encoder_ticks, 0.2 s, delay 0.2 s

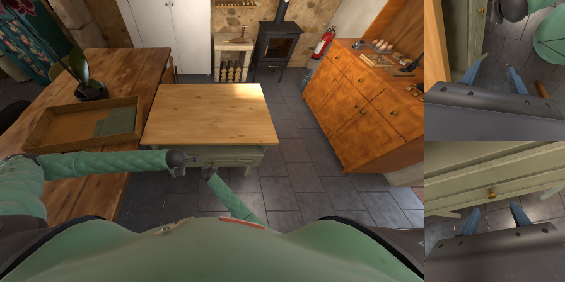R joints 0 4 -36 77 -33 -44 55, 622 12 532, 67 -2 -74, -1 -100 2, 64. L joints 44 52 -90 132 29 -81 -5, 473 159 851, 26 -1 -96, -96 1 -26, 58. Torso joints 853. Base. Head 0 55. Camera 131 5 1601, 57 0 -82, 0 -100 0
2044,2094,1633,2922,1678,1546,2676,64,2550,2635,1029,3545,2380,1124,1986,58,853,0,0,2048,2049,2673

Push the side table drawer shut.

1978,2134,1624,3061,1695,1490,2648,64,2550,2635,1029,3545,2380,1125,1986,58,853,0,0,2048,2049,2673
